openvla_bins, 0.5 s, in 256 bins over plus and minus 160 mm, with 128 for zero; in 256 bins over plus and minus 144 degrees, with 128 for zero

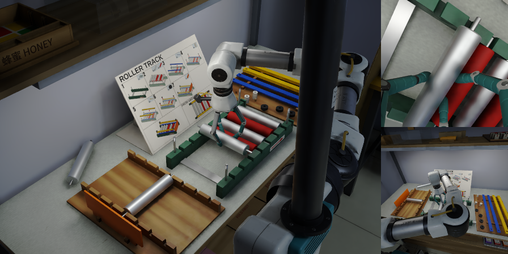R 121 35 1456, 10 72 69, 63 -58 51, 41, tips 0 -31 203, 21 11 199, -22 11 199. Base. Camera 1815, -1 -79 -61

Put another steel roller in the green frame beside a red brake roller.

129 134 133 128 128 128 38 128 128 128 128 128 128 128 128 128 128 128 128
